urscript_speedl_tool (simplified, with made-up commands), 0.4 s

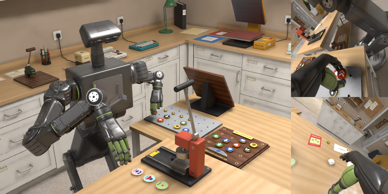R -124 707 1107, 0 100 0, 59 0 -80, 96, tips 15 -12 123, 21 106 124, 4 106 125, -13 107 122, -28 104 102. L 19 959 1960, 1 100 0, 16 0 99, 33, tips 14 -21 124, 24 -70 125, 7 -68 125, -10 -42 56, -22 -42 51. Base. Camera 1822, -2 40 92, 100 4 0

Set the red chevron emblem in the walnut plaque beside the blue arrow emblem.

right: speedl(in_tool([0.002, 0.001, 0.000, 0.00, 0.00, 0.00]), a=5)
right: rq_move(0)
right: set_thumb([0.000, 0.000, 0.000])
right: set_index([0.000, 0.000, 0.000])
right: set_middle([0.000, 0.000, 0.000])
right: set_ring([0.000, 0.000, 0.000])
right: set_little([0.000, 0.000, 0.000])
left: speedl(in_tool([-0.228, -0.099, -0.044, 0.00, 0.00, 0.03]), a=5)
left: rq_move(209)
left: set_thumb([0.000, 0.000, 0.000])
left: set_index([0.000, 0.000, 0.000])
left: set_middle([0.000, 0.000, 0.000])
left: set_ring([0.000, 0.000, 0.000])
left: set_little([0.000, 0.000, 0.000])
set_base([0.000, 0.000, 0.000])
